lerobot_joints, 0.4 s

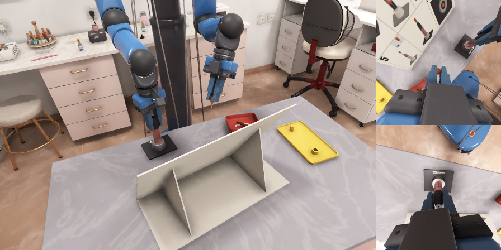R joints -34 29 62 0 -91 163, 514 81 113, 0 0 -100, -78 63 0, 25. L joints 21 -8 119 21 -91 -44, 451 274 184, 42 -21 -88, -46 -89 0, 11. Torso joints 803. Base. Camera 1146 339 630, -76 -17 -62, -16 98 -7
{"right_j1.pos": -34.3, "right_j2.pos": 28.9, "right_j3.pos": 62.2, "right_j4.pos": -0.1, "right_j5.pos": -91.0, "right_j6.pos": 163.3, "right_grip.pos": 27, "left_j1.pos": 21.0, "left_j2.pos": -8.0, "left_j3.pos": 118.7, "left_j4.pos": 20.6, "left_j5.pos": -90.8, "left_j6.pos": -44.2, "left_grip.pos": 12, "t1.pos": 803.0, "forward.pos": 0.0, "left.pos": 0.0, "turn_left.pos": 0.0}

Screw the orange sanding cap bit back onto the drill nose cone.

{"right_j1.pos": -34.3, "right_j2.pos": 28.9, "right_j3.pos": 62.1, "right_j4.pos": -0.1, "right_j5.pos": -91.0, "right_j6.pos": 163.3, "right_grip.pos": 43, "left_j1.pos": 21.0, "left_j2.pos": -8.0, "left_j3.pos": 118.7, "left_j4.pos": 20.6, "left_j5.pos": -90.8, "left_j6.pos": -44.2, "left_grip.pos": 0, "t1.pos": 803.0, "forward.pos": 0.0, "left.pos": 0.0, "turn_left.pos": 0.0}
